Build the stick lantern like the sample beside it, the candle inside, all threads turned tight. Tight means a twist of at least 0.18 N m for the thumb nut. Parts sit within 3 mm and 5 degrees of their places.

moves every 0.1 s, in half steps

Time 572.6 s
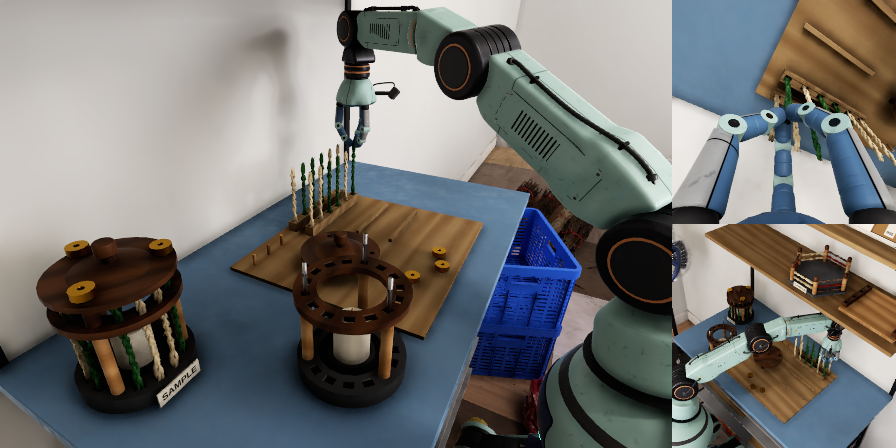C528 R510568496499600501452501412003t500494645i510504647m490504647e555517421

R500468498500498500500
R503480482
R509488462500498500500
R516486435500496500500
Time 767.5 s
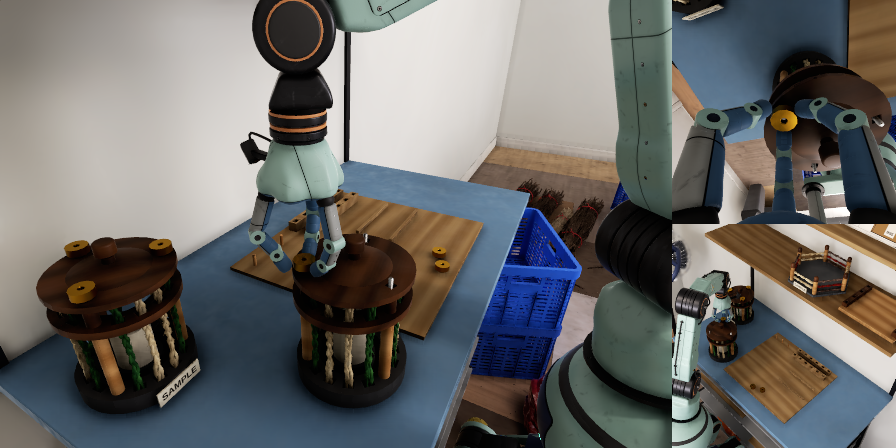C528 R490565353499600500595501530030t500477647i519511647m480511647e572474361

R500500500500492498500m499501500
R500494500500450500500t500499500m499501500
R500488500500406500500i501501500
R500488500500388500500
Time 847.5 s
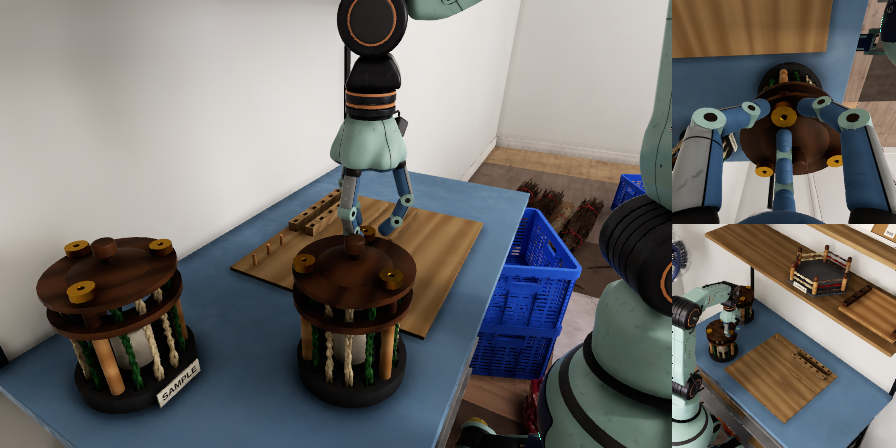C528 R510563371499600500558500419032t500476646i521512647m479512646e590470361

R500512500500392500500t500505500i495497500m504498500
R500508500500432500500t500502500i495497500m499500500
R500504500500476500500t500505498i494496497m505497498
Rt500513494i485491491m515491492
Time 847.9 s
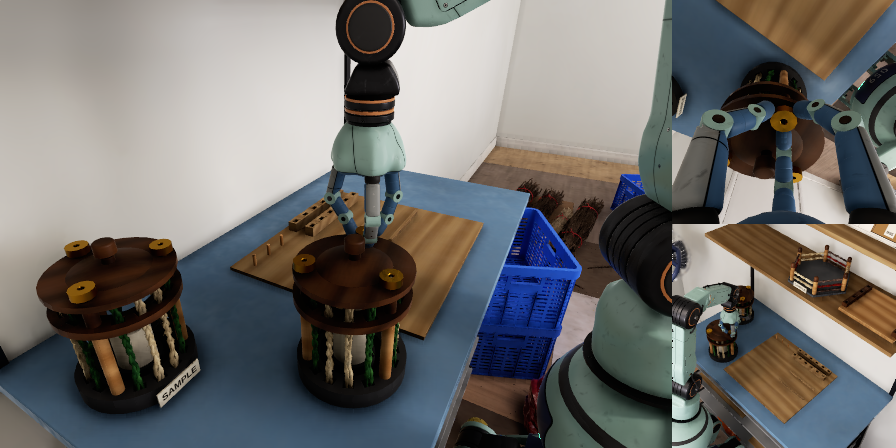C528 R510565372500600500591500459024t500481647i516510647m482510646e589470361

Rt500520489i477486484m524487485
R500500498500508500500t500522488i476486483m526486483
R500500498500550500500t500521489m525486484
R500498498500594500500i476487484
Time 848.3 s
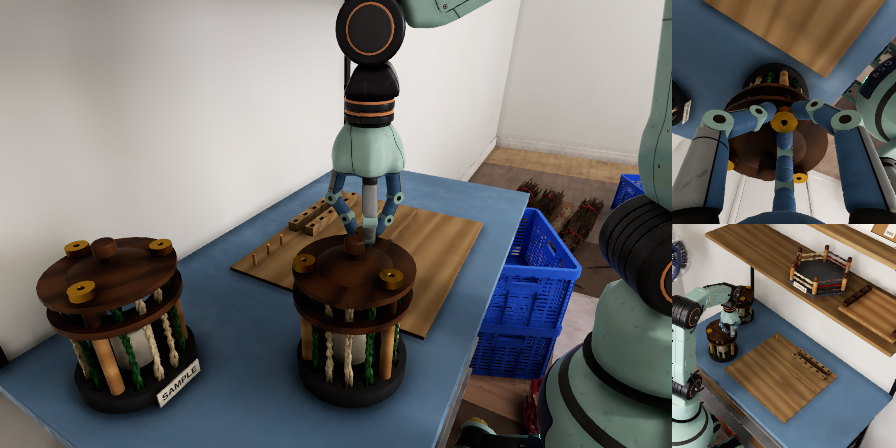C528 R510565372500600500583500445020t500483646i516508646m484510645e589470361

R500498498500612500500i475488484m523484485
R500500498500618500500
R500498498500618500500
R500498498500618500500
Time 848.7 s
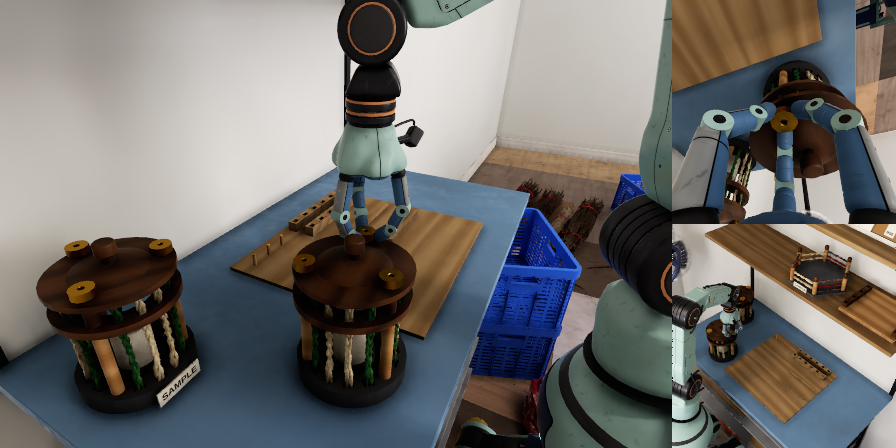C528 R510565371499600500513500401020t500483646i516507646m484510645e590470361

R498500498500618500500
R498500500500620500500i474489484m522483485
R498498500500618500500
R498498500500618500500
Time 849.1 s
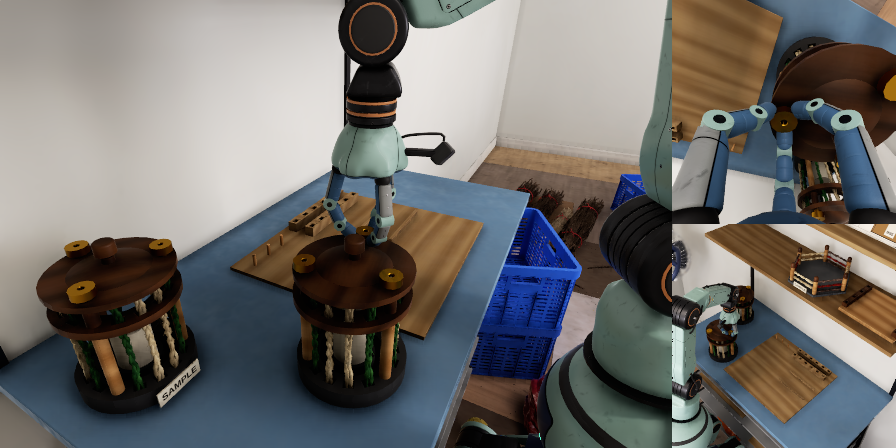C528 R510565371499600500430500428020t500483646i516508646m484510646e590470361

R498500500500618500500
R498500502500616500500
R498498502500618500500
R498500502500618500500i473490483m522482484
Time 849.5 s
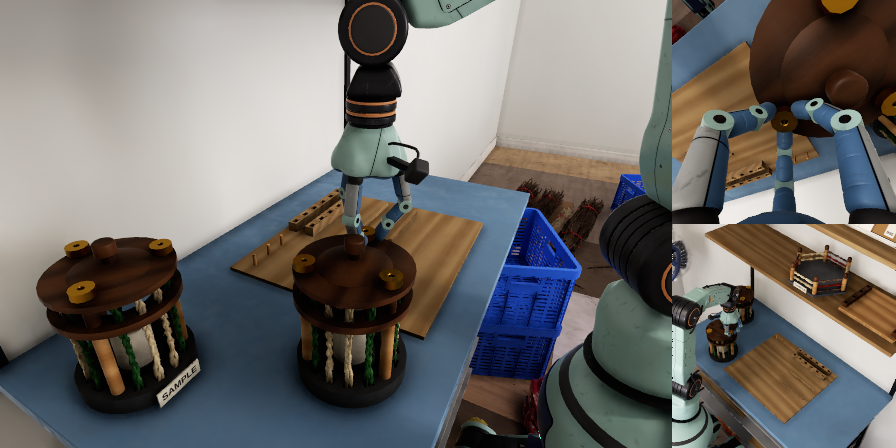C528 R510565371499600500400499508020t500483646i516507646m484510646e590470361

R498500502500620500500
R500500502500618500500
R500498502500618500500
R500498502500620500500i475490484
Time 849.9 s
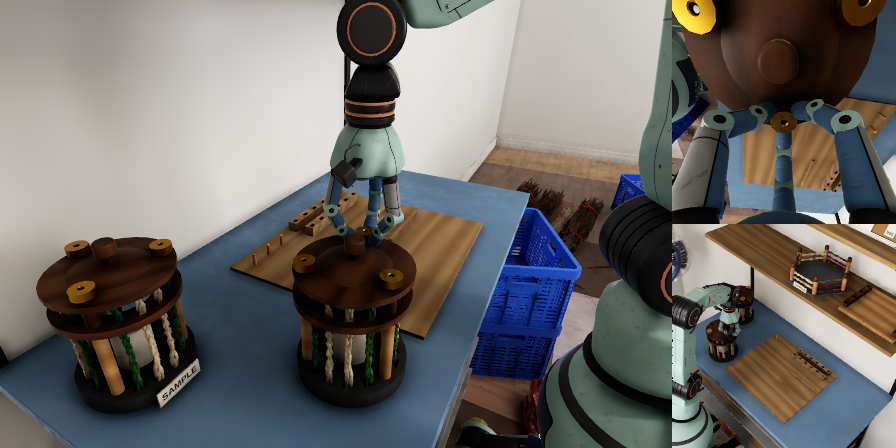C528 R509565371499600500444499583020t500483646i515508646m483509646e590470361

R502500502500618500500
R502500502500618500500
R502500502500620500500
R502500502502618500500
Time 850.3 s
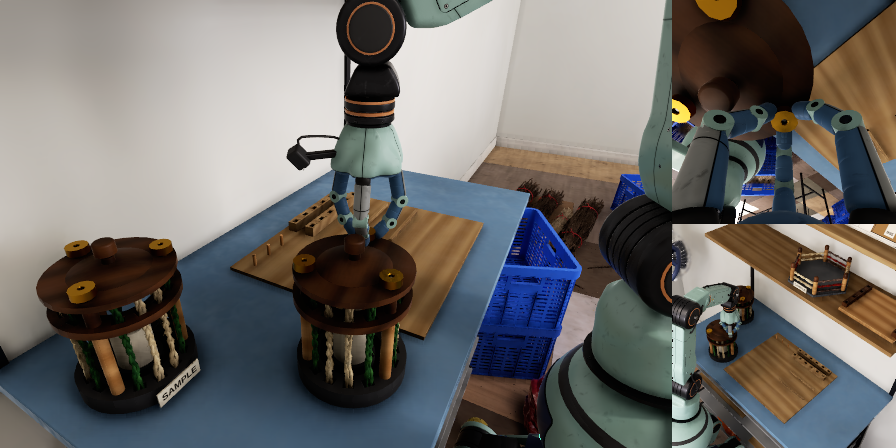C528 R509565371499600500529501596020t500483646i516509646m484510646e590470361

R502500502502618498500
R502500500500616498500t500515493i480492489m517487489
R502500500500618500500t500505498i493497497m506495497
R504500500502610500500t500499500i501500500m499500500
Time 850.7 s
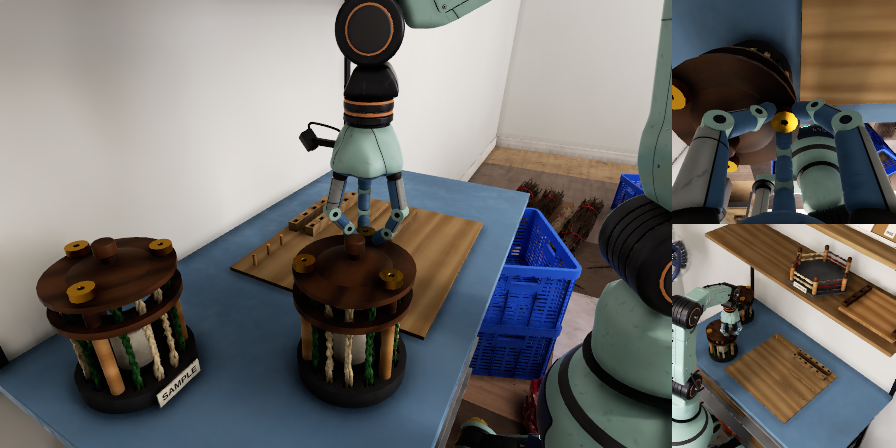C528 R509565371499600500592501538021t500482646i516509646m483510646e589470361

R502500498502570500500t500497500i503502500m498501500
Rt500497499i503503500m497502500
R502500500500504500500
hold
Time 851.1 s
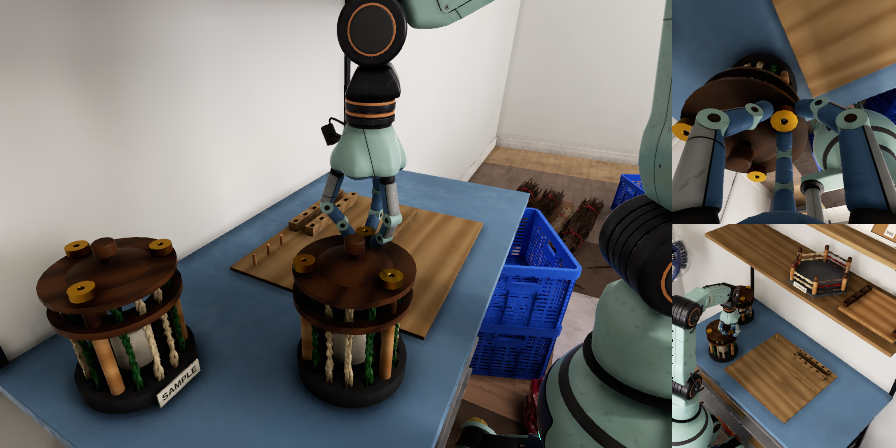C528 R510565371499600501600501508029t500479646i520511646m480512646e590470361

R500498500500490500500t500498500i501501500
R498492500500450500500t500498501i501501500m499500500
R498488500500406500500t500498501i501501500
R500490500500388500500t500498501m499500501
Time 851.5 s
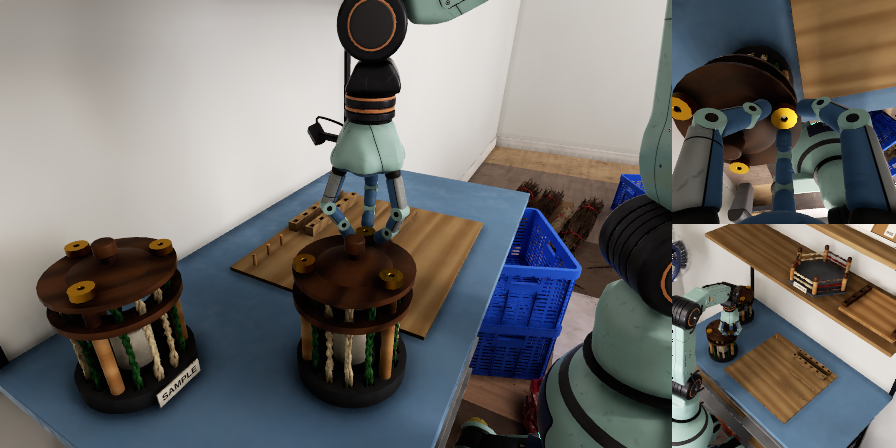C528 R510564371499600501590501543032t500476646i521512646m479512646e590470361

R500494500500384500500i501501500
R500498500500384500500
R500500500500382500500
R500500500500384500500
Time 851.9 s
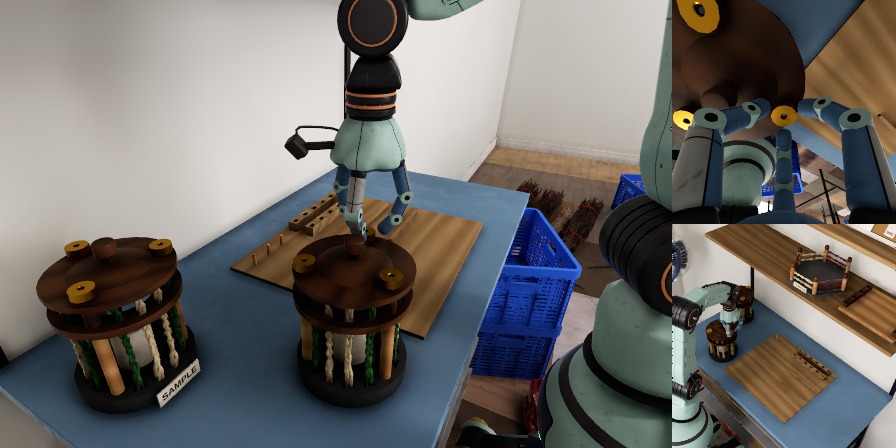C528 R510563371499600501524500597034t500475647i522512646m479512647e591470361

R500500500500382500500
R500500500500382500500
R500500500500382500500
R500500500500382500500
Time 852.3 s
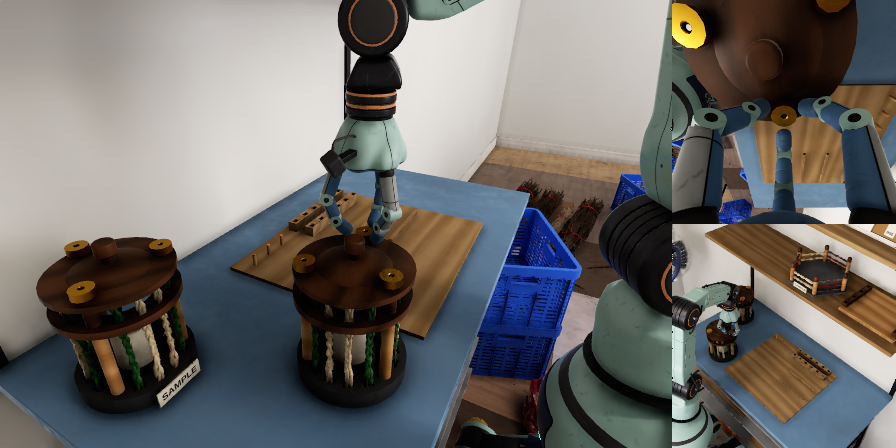C528 R510563371499600500439499579034t500475647i522512646m479512647e591470361

R500500500500384500500
R500500500500382500500
R500500500500382500500
R500500500500384500500
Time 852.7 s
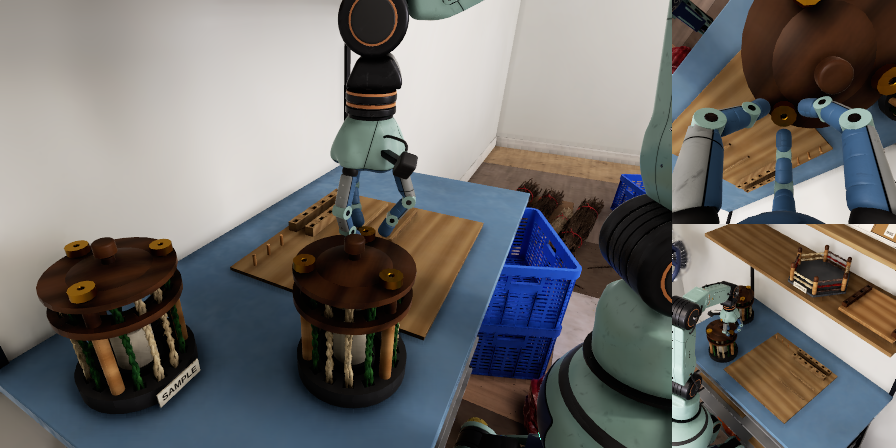C528 R510563371499600500400499503034t500475647i522512646m479512647e591470361

R500500500500384500500
R500500500502384500500
R500500500502384500500
R500500500500382500500
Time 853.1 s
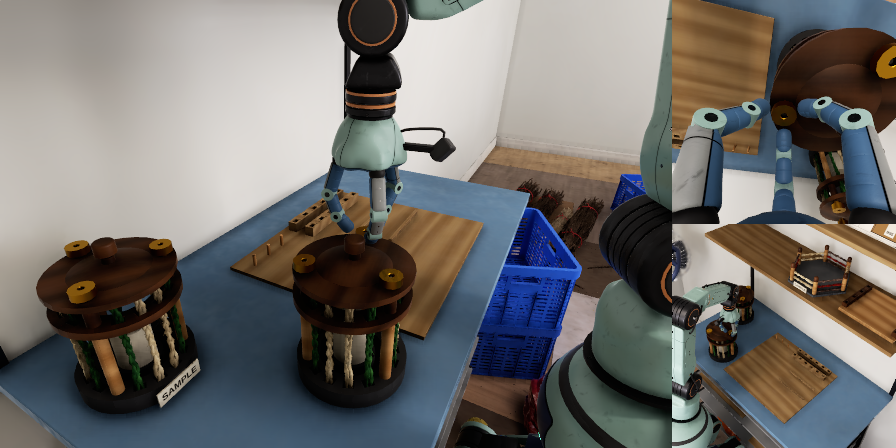C528 R510563371499600500434500425034t500475647i521512646m479512647e591470361

R500500500500382500500
R500502500500382500500
R500506500500380500500t500505500i496497501m505497500
R500510500500384500500i492495501
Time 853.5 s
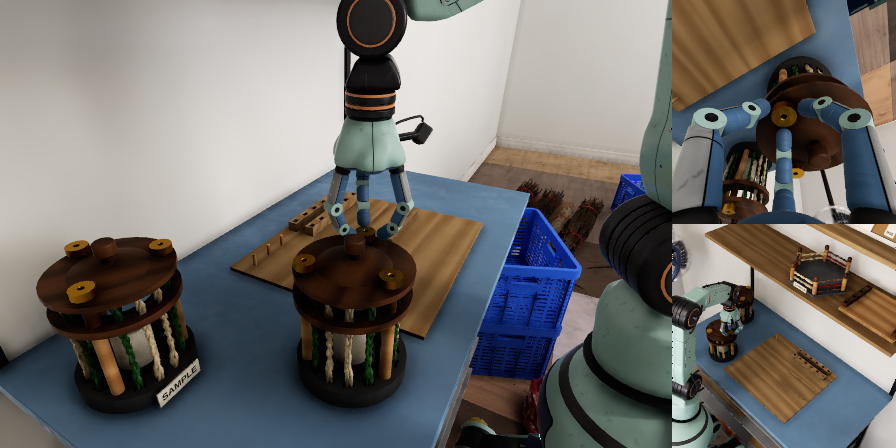C528 R510564371499600500517500402032t500476647i521512647m480512647e590470361

R500512500500390500500t500505500i496497500m505497500
R500508500500432500500t500503500i495497500m505497500
Rt500508497i490494495m511495495
R502504500502496500500t500515492i480487487m521492488
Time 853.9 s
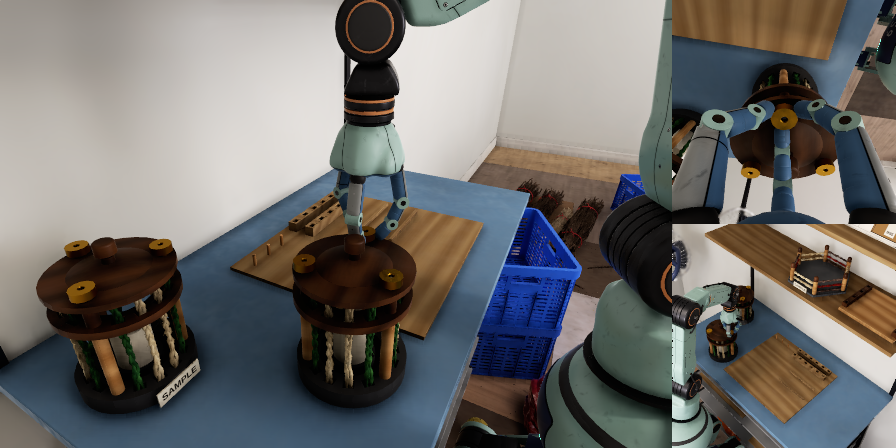C528 R510565371500600500564500424023t500481647i516510648m483507647e589470361

Rt500521488i473483480m528488481
Rt500520489m527489483
R502502502500510500500i475484482
R502500502500550500500m527490484
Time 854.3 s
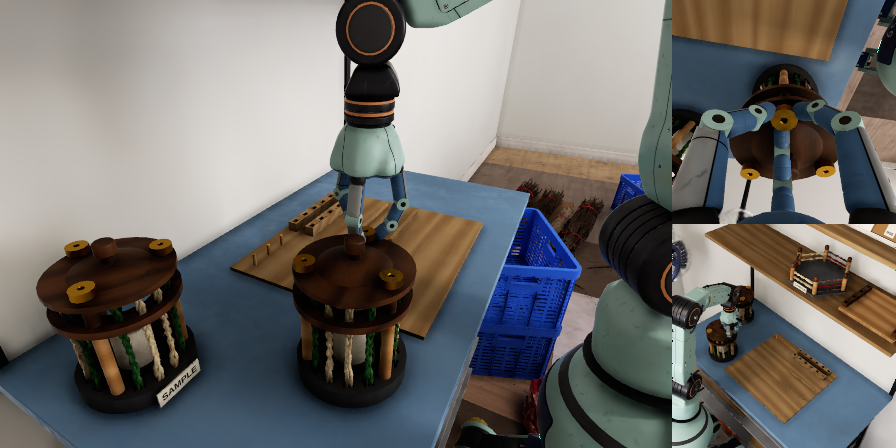C528 R510565371499600500563501423020t500482646i515510646m484507646e590470361

R502500502500592500500t500519490m527490484
R502500500500612500500
R502500500500618500500
R502500500500618500500
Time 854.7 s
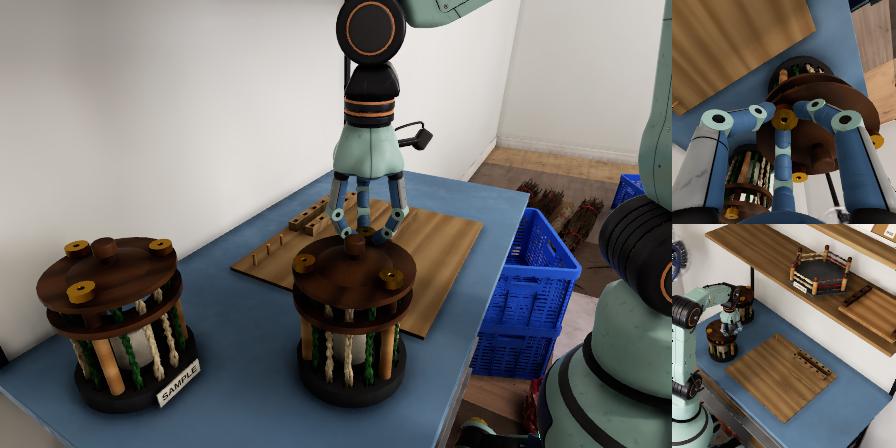C528 R509565371499600500492500400020t500482646i516509647m484508646e590470361

R502500500500616500500
R502500500500618500500
R502500500500616498500i474484482m526490484
R502500498500618498500
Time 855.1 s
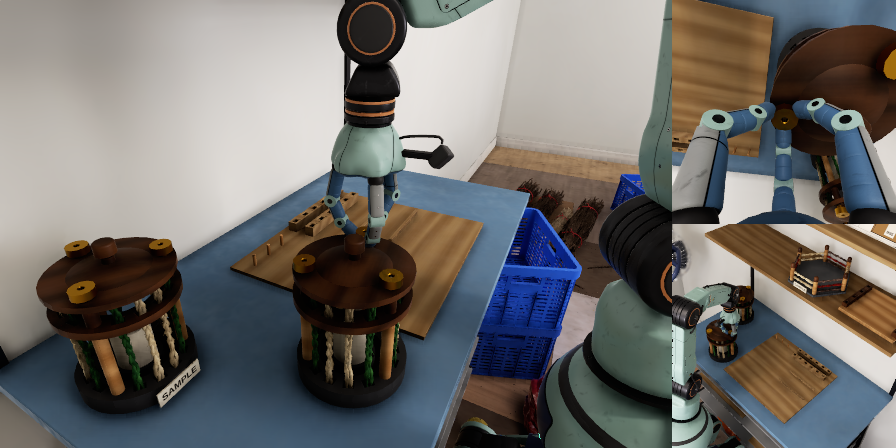C528 R509565372499600500419500442020t500482646i517508647m485508646e590470361

R502500498500616500500
R502500498500616500500
R502500498500616500500
R500500498500618500500
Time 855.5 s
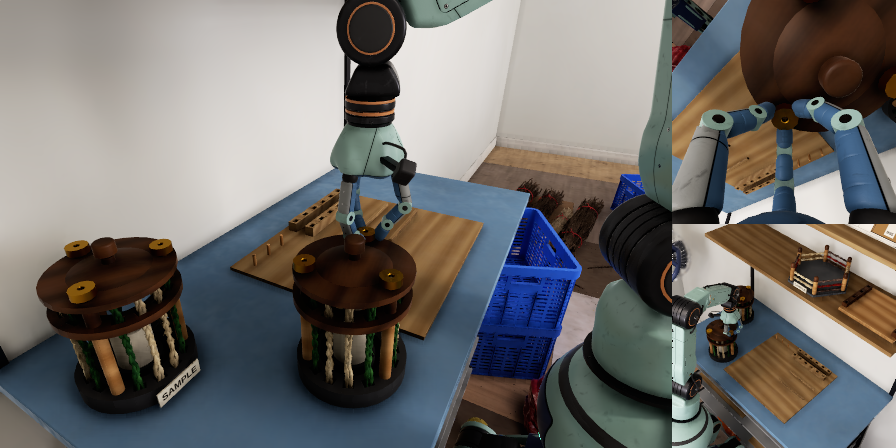C528 R510565372499600500403499524020t500482646i518508647m486509646e590470361

R500500498500616500500i472487482
R500500498500618500500
R498500498500618500500
R498500498500616500500
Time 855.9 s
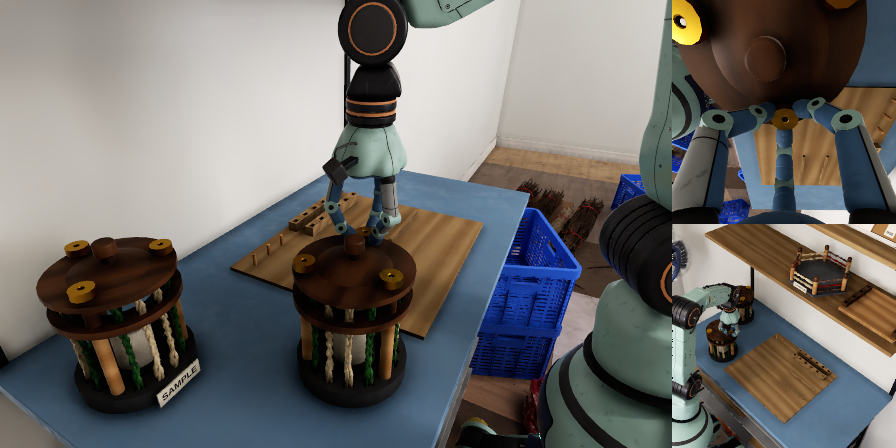C528 R510565371499600500456500590020t500482646i517508647m486509646e590470361

R498500500500616500500
R498500500500616500500
R496500500502618500500i471488482m523487485
R496500502502616500500
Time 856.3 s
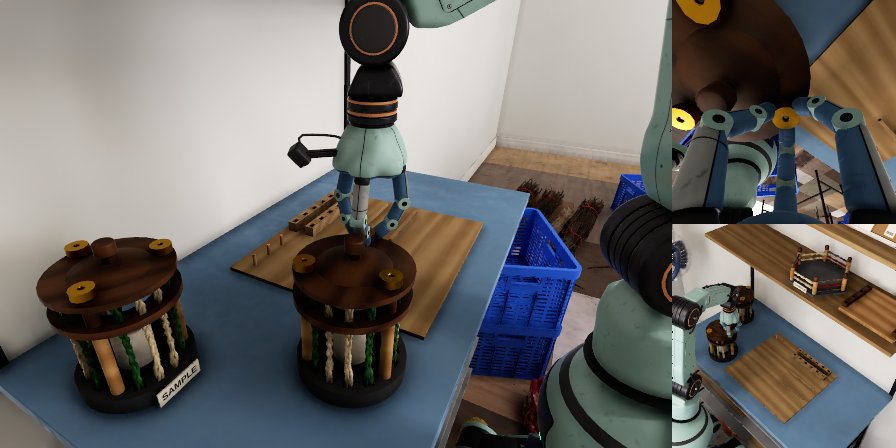C528 R510565371500600500541500591020t500483645i520506647m488511645e590470361

R496500504500606500500i468490481m520485486
R496500506500568500500
R496500506502528500500t501518490i467492481m518484486
hold
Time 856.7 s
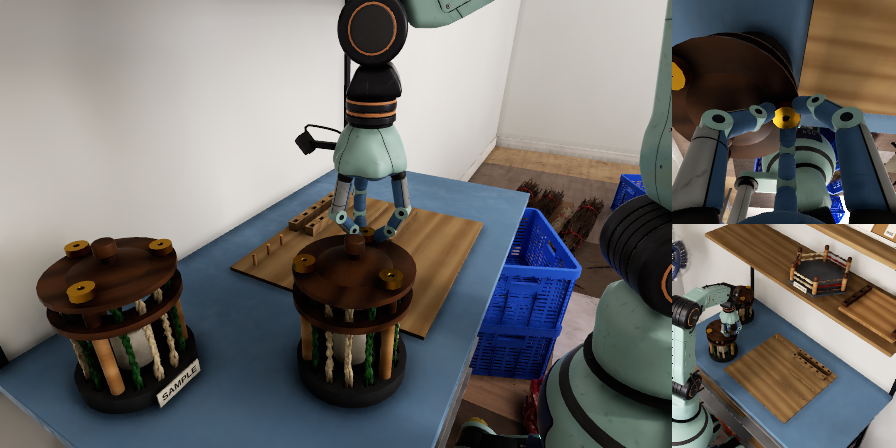C528 R510565370500600500580500560020t500483645i520506647m489511645e590470361

Rt501518491i466493481m518483486
R498500506500506500500
R498500506500528500500
R498500506500550500500t501518490i465494480m517482486
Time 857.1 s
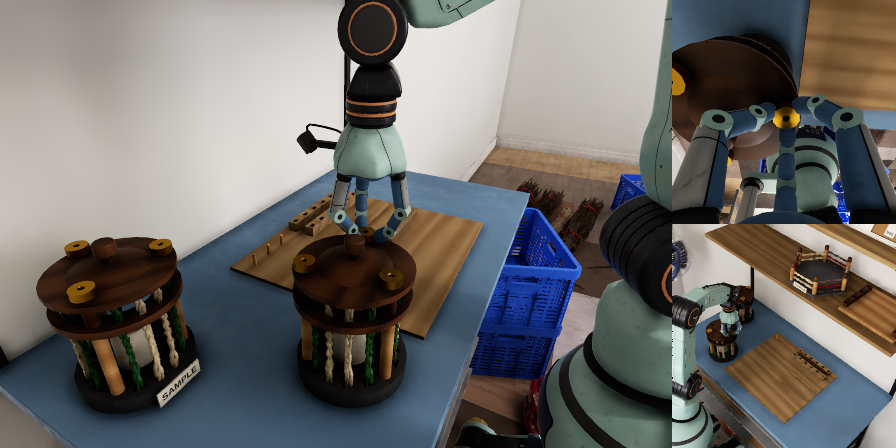C528 R510565370500600500585500553020t500482645i520506647m489511645e590470361

R498500506502538500500t501518490
R498500508502516500500t501518490i465495480m516481486
Rt502519490
Rt502519490m520479484
